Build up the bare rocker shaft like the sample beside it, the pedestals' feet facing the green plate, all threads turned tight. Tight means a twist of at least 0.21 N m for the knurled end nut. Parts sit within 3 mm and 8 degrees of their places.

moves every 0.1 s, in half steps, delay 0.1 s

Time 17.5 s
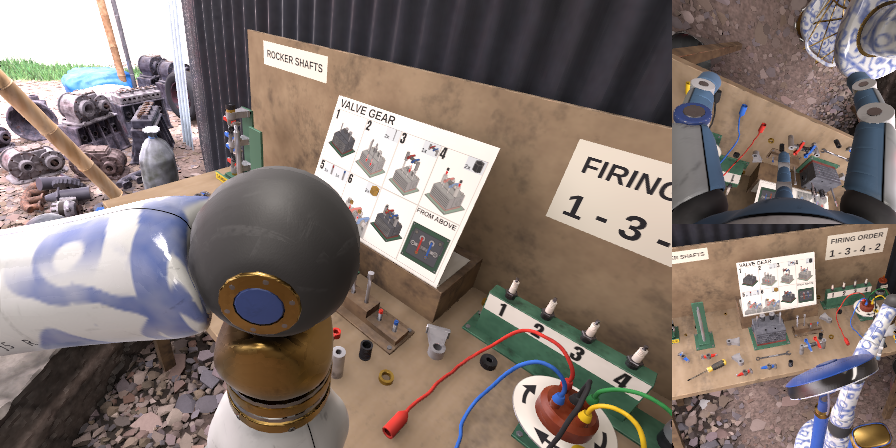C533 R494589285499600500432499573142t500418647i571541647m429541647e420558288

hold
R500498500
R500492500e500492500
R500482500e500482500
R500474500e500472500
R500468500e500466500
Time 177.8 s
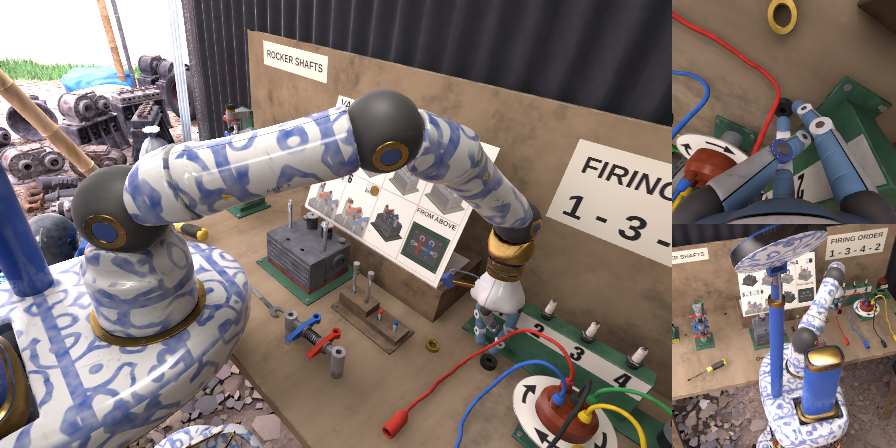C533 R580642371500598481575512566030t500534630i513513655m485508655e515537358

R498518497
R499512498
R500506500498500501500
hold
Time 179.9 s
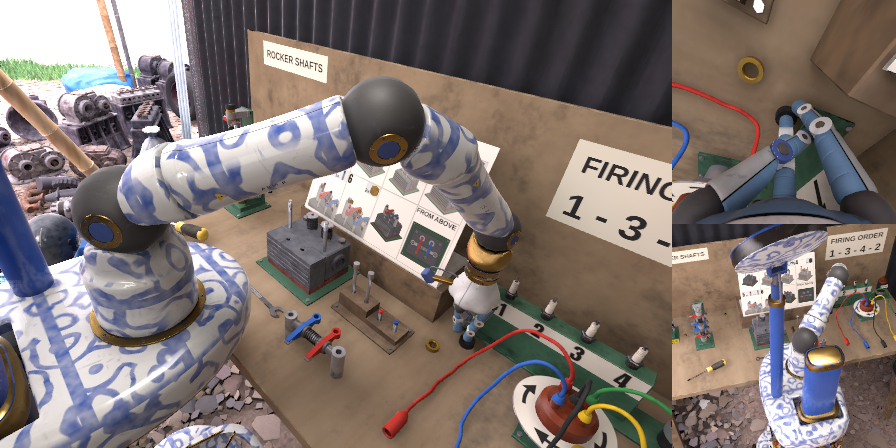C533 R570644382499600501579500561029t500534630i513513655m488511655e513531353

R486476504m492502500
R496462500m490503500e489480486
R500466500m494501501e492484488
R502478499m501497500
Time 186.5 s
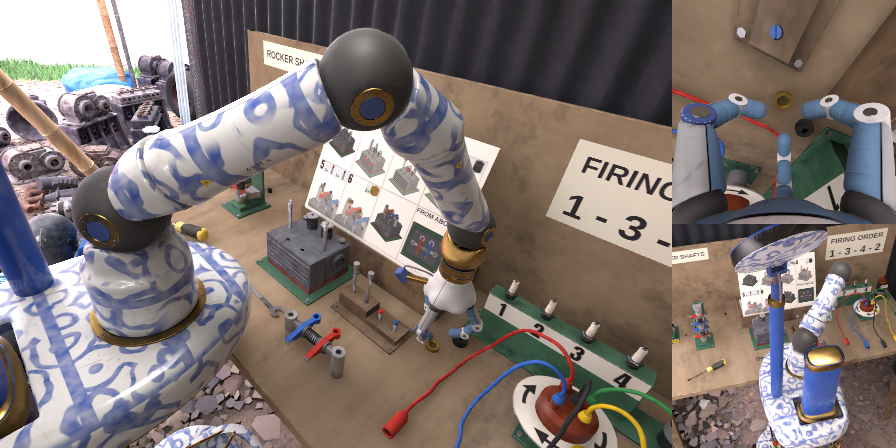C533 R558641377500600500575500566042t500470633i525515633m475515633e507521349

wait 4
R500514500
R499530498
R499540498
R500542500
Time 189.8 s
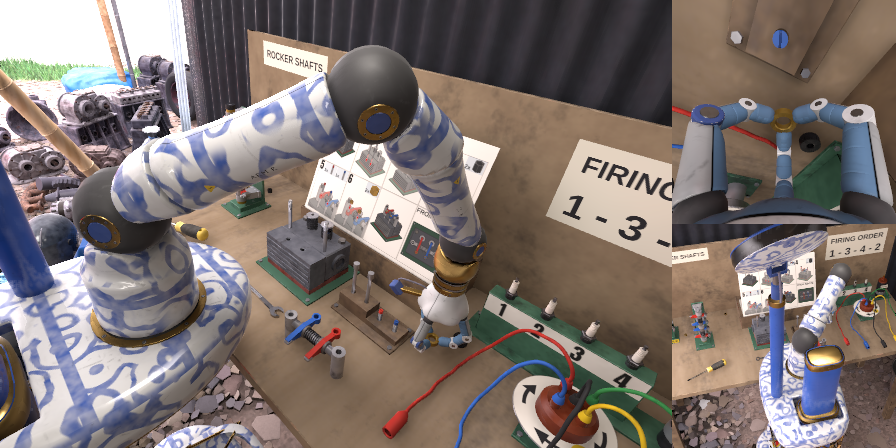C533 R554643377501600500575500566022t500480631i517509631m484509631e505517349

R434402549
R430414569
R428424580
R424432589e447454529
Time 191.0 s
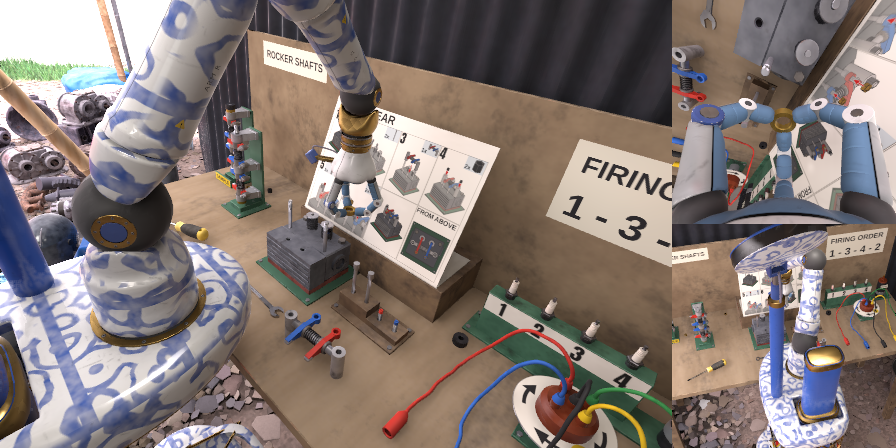C533 R507602427501600500574499567022t500480631i517509631m484509631e473492370

R418464595501496502500
R416466595e490508540
R415466593
R415468593501498502500
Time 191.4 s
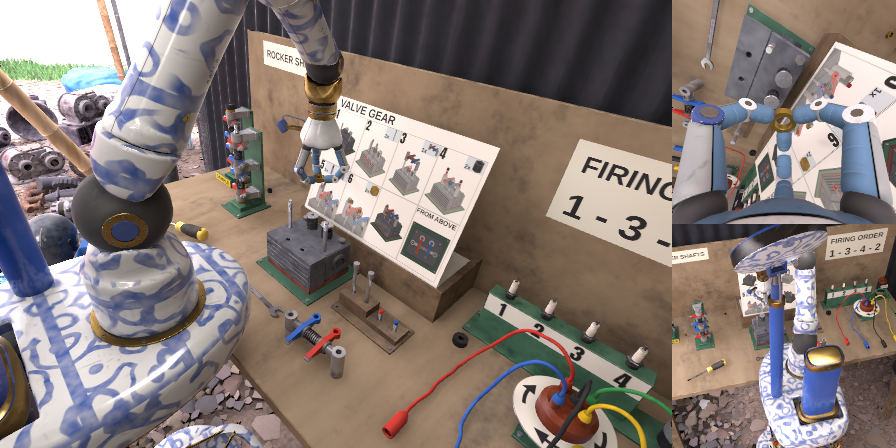C533 R490594447500600500573500569022t500480631i517509631m484509631e469493379

R413468594
R412470592501498502500
R411470591
R408472590500498500500i485491489m515491489
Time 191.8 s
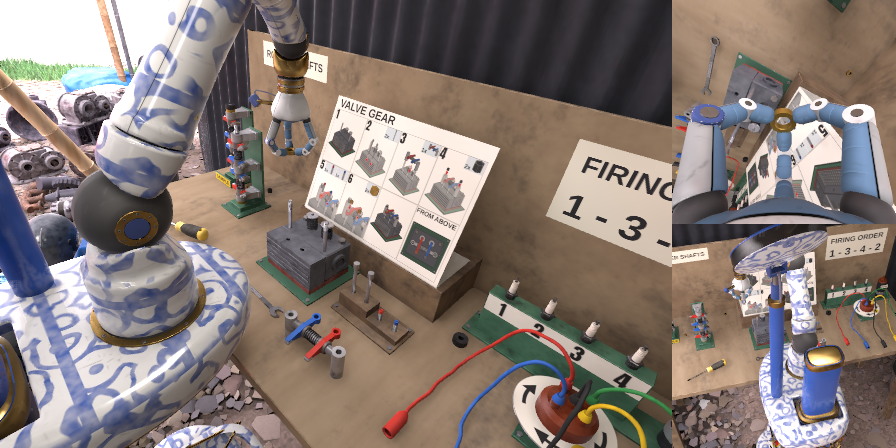C533 R471587466500600500572500570022t500480631i517509631m484509631e466497392

R407474588
R407476588503498501500e473540572
R406478587503498501500e467546574
R405486585e454556577
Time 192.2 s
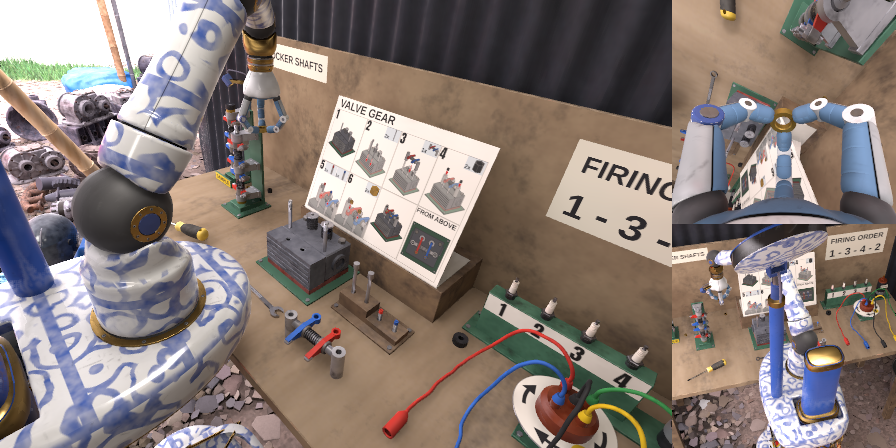C533 R451582485500600500571500570022t500480631i517509631m484509631e459506408

R410496579
R437510557
R467520531
R489518512
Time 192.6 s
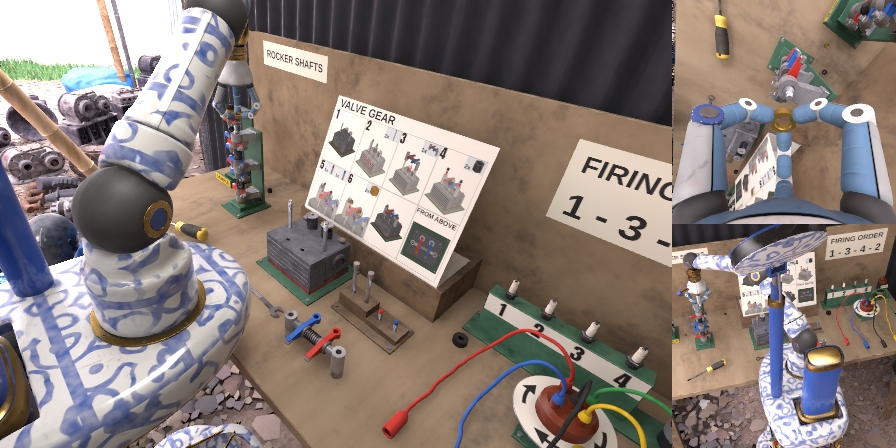C533 R435582499500600499571500571022t500480631i517509631m484509631e450517420

R498510504
hold
hold
hold
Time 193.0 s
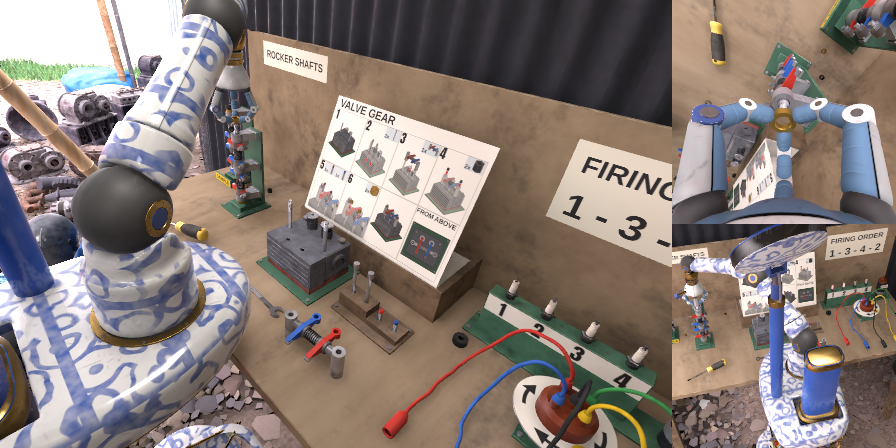C533 R435584500500600500571500571022t500480631i517509631m484509631e450517420

hold
hold
R499508498
R499518498499500498500
R502526499
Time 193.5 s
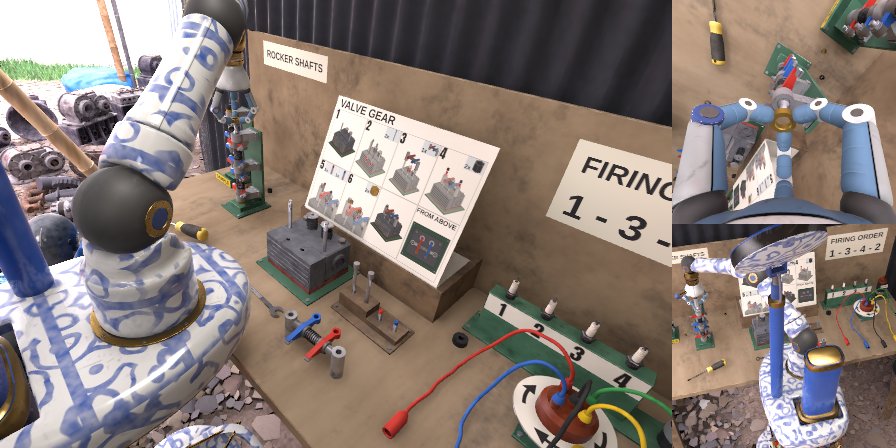C533 R435586500500600500571500570022t500480631i517509631m484509631e450517420

R500528500
R502528499
R500526500m514490490
R500520500
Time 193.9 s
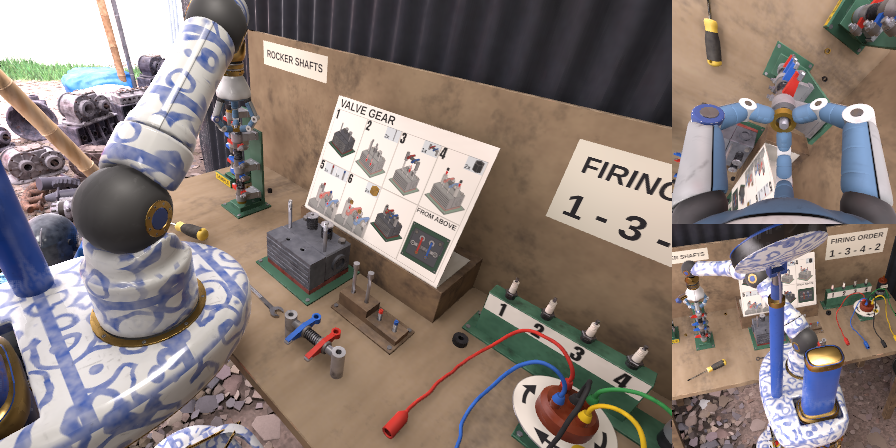C533 R435592500501600500571500571022t500480631i517509631m484509631e451519421

R500510500
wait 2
Rt500506497i492495495m508495495
Rt500500501i499500500m501500500
Rt500499500i501500500m499500500
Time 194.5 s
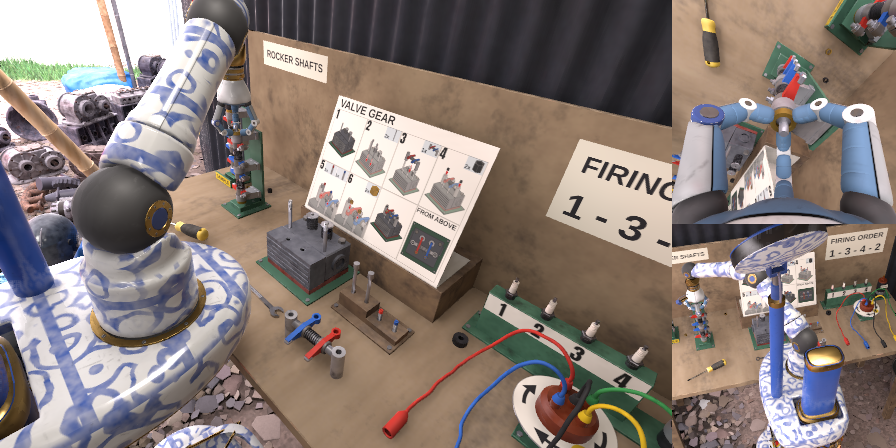C533 R435593500501600500571500571023t500480631i517509631m484509631e451519421

R500500500t500498500i501501500m499501500
R500484500t500497500i501501500m498501500
R501460497t500497500i502501500m498501500
R500438488t500492500i507504500m492505500
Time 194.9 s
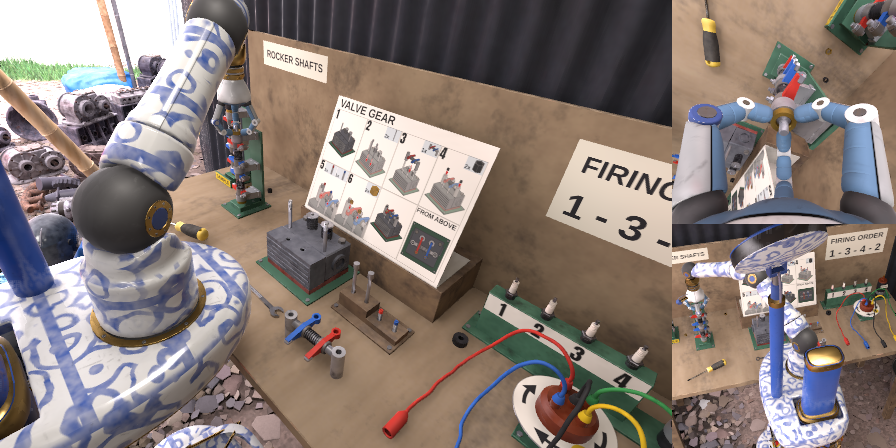C533 R435591500501600500571500571027t500477632i519510632m482510632e451518420

R503432472t500494501i507504501
R521454437m494504501
R544482403e544420413
R564500388i501501500e545422400
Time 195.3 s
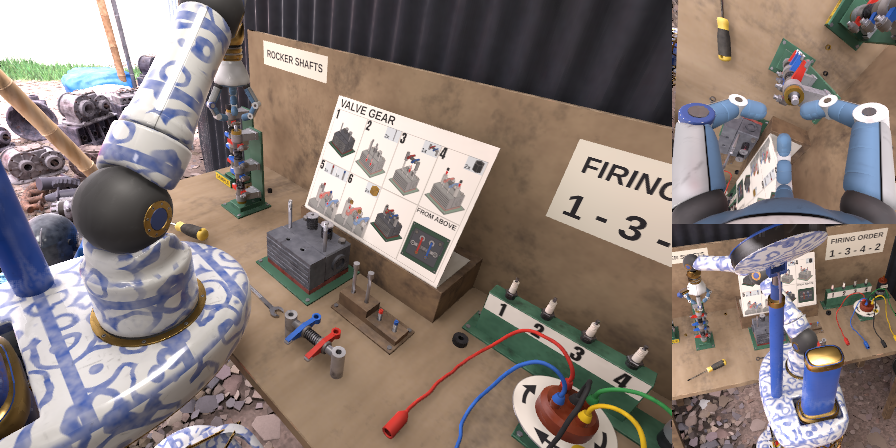C533 R437580491501600500571499571042t500470632i525514632m475515632e455505408

R571506388e531434400
R574510393498498501500e519446404
R578510395498496501500
R582512398497484499500
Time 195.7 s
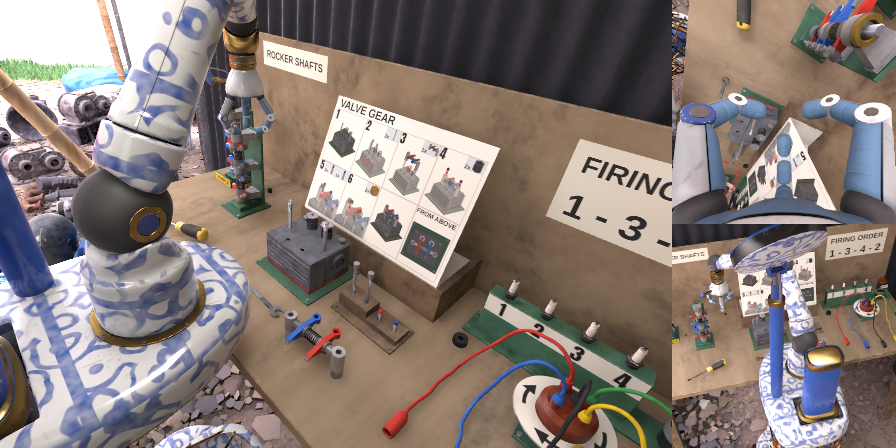C533 R452582468501600501570499571043t500470632i526515632m475515633e459493388

R583514399497470499500
R585514400497460499500
R589516402497454499500
R590516404497450499500
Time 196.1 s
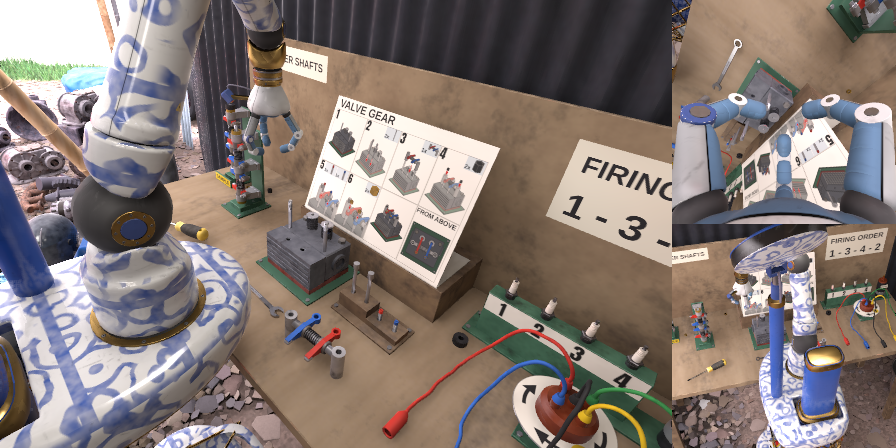C533 R470585447501600501552499585043t500470632i526515632m474515633e458487372

R591518408499446498500
R592518410499444498500
R593520412497442499500e517500463
R596520412497440499500e528504466
